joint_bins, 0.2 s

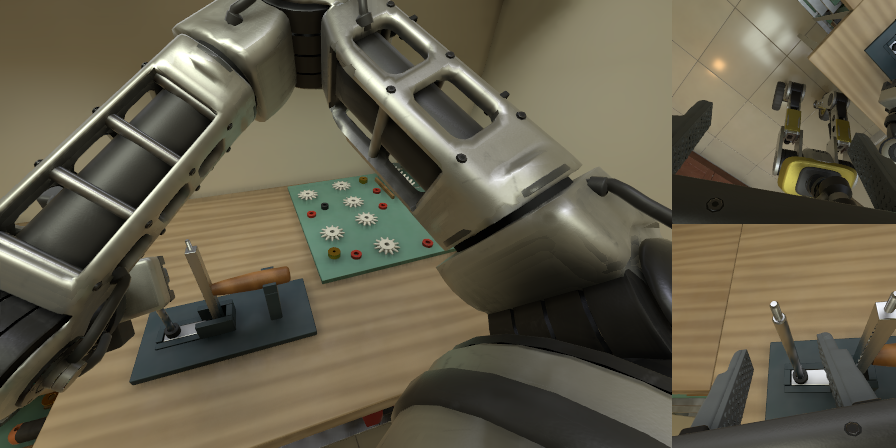R joints 119 8 -112 121 -114 94 131, 430 -43 1016, 75 -25 -62, -32 -95 -1, 53. L joints -21 147 56 75 140 -115 36, 365 233 1301, 0 0 -100, 0 -100 0, 110. Torso joints 383. Base. Head -46 37. Camera 100 -62 1271, 56 -57 -60, -72 -70 0

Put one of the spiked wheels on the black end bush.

138 148 131 115 131 117 94 139 128 128 128 128 128 128 128 255 128 128 128 128 128 128
